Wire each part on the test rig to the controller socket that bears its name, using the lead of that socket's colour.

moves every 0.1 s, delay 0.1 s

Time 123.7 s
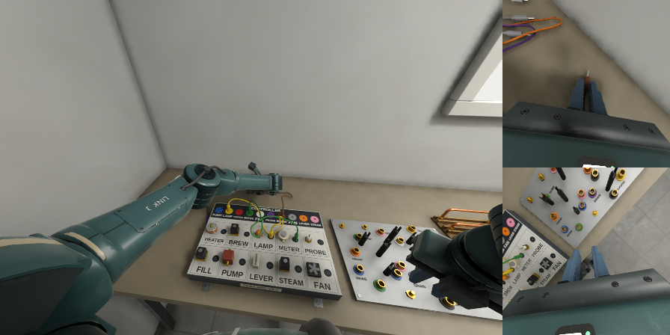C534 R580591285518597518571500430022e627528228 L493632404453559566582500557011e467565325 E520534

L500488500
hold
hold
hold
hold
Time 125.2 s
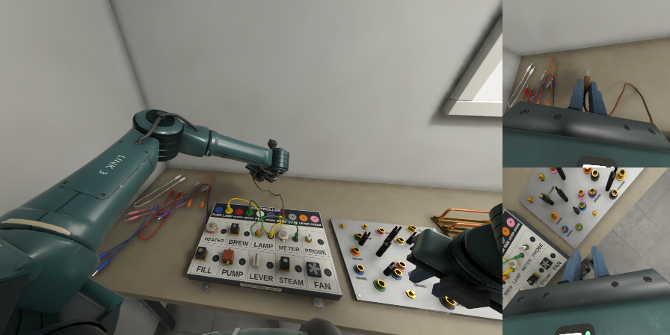C534 R580591285518597519571500430022e627528228 L500603388470569566584551485011e450536330 E520534

L505476471486532521500
L503478470487532522500
L502480469488533523500e491473493
L501481468488533523500
L499483468489534524500
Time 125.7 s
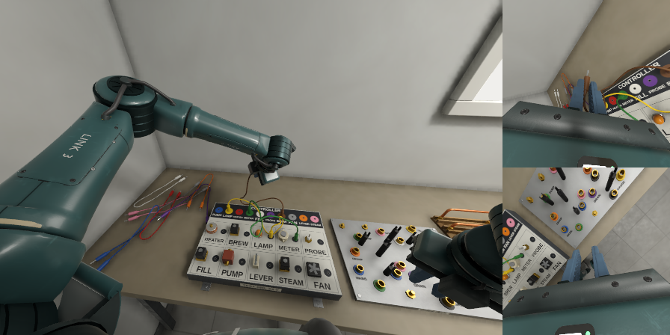C534 R580591285518597518571500430022e627528228 L502591371480575563532566432011e443522327 E520534

L498486468490534524500
L496488468490534524500
L495489467490534524500
L494491468492533524500
L493494470493532523500e497484491
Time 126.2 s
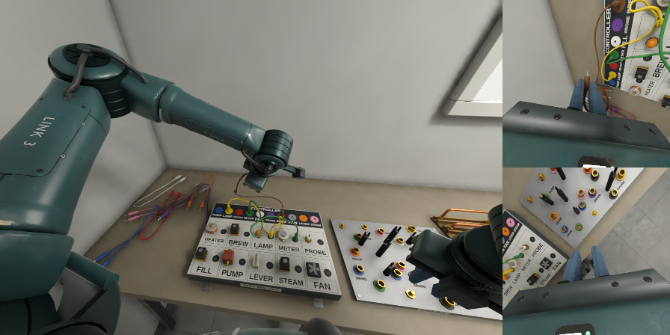C534 R580591285518597518571500430022e627528228 L500583353486579560455549425011e438511323 E520534

L492496472493530522500
L492499473493529522500
L492506476494525519500
L493515480496521516500
L494530488498514510500
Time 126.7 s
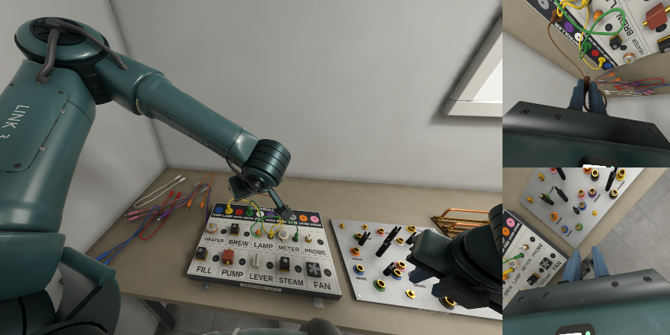C534 R580591285518597519571500430022e627528228 L496583337486580558407510464011e437505320 E520534

L496543494498506505500
L498550498499502502500e520525513
L499550499e520527513
L499545499e516527511
L499536500e508529510
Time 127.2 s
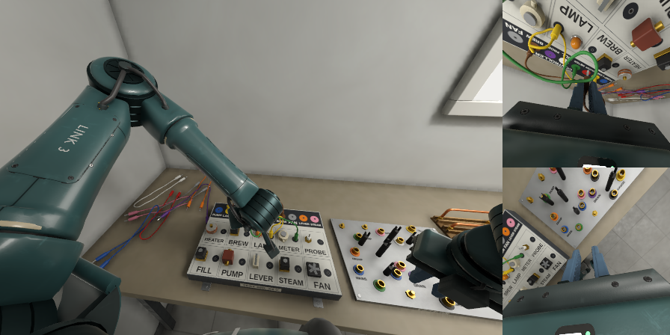C534 R580591285518597519571500430022e627528228 L494607334486580558404502474011e445516325 E520534

L499524500e500526508
L500513500e498518505
L500505500e498509502
hold
hold
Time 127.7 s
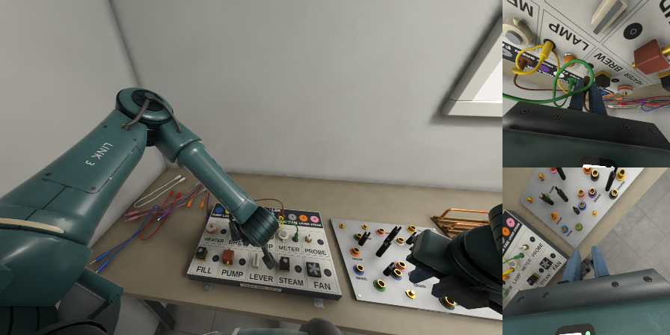C534 R580591285518597519571500430022e627528228 L494616334486580558404502473011e447527329 E520534

L500500500
L500501500498500499500
L500501500495500499500
L500501500494500498500
L500501500494500498500
L500502500493500498500
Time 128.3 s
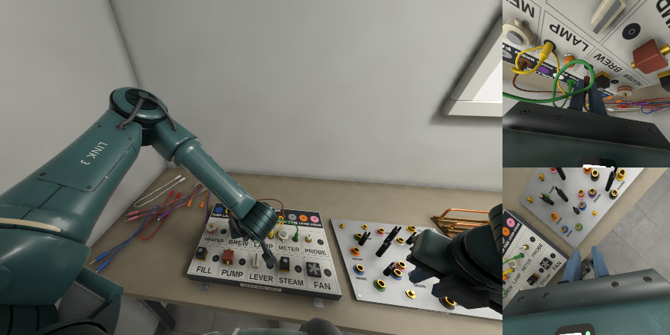C534 R580591285518597519571500430022e627528228 L494616334487584553404503473011e444527329 E520534

L501502500493500498500
L500502500495500499500
L500503500497500499500
L500504500498500499500
L500505500499500500500
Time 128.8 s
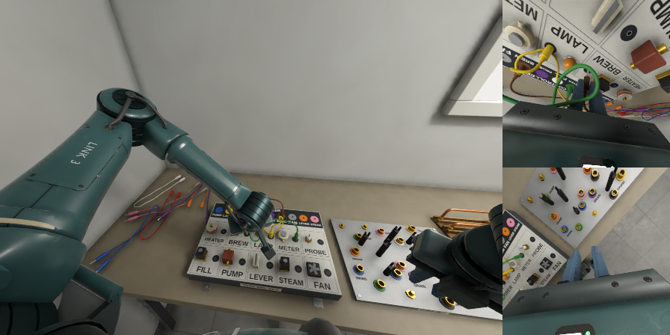C534 R580591285518597519571500430022e627528228 L494618334490589545404503473011e439527329 E520534

L500505500
L500505500
L500507500
L500500500
hold
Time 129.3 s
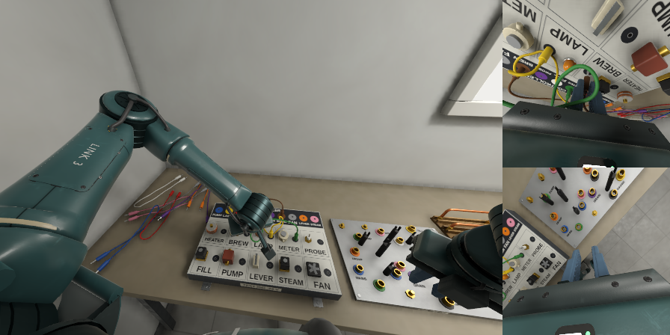C534 R580591285518597519571500430022e627528228 L494619335490589545404502473011e440528329 E520534

hold
hold
hold
hold
L499497501
L499494500
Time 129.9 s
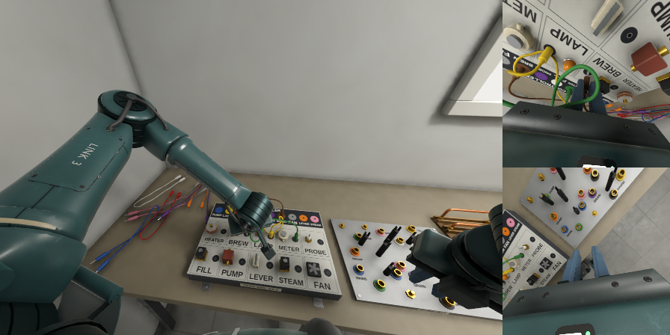C534 R580591285518597519571500430022e627528228 L494619334490589544404502473011e439528329 E520534

L500492500
L501492500
hold
L500498500
hold
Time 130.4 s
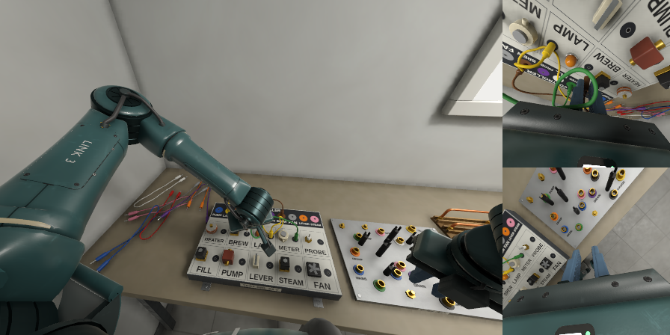C534 R580591285518597519571500430022e627528228 L494615334490589544404502473011e438526328 E520534

hold
hold
L500501499503500501500
L500502499507500502500
L501502498511500504500
L501502498512500504500
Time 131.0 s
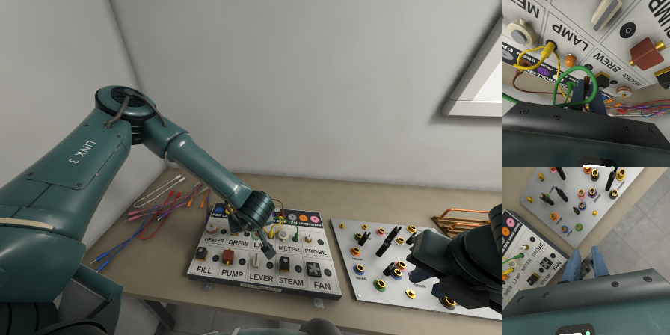C534 R580591285518597519571500430022e627528228 L494615334489587548404502473011e441526328 E520534

L501502498511500504500
L501501499509500503500
L500500499505500501500
hold
hold
